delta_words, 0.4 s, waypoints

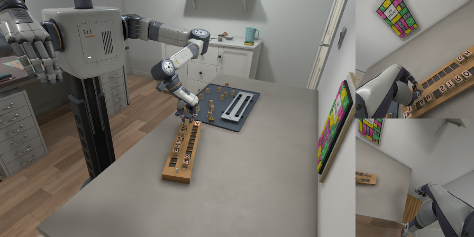R -311 173 512, 0 100 0, 73 0 -69, 96, tips 15 -12 123, 21 106 124, 4 106 125, -13 107 122, -28 104 102. L 44 465 790, 0 100 0, -98 0 21, 5, tips 16 -32 124, 17 -60 125, 7 -45 63, -10 -43 56, -22 -42 51. Base. Camera 1434, 0 50 86, 100 -1 0

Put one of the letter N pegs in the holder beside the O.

R right 0 tipaway 0 L left 47 down 12 near 140 ccw 4 close 5t501484494i502516494m500500500r500501500l501501500 B500500500
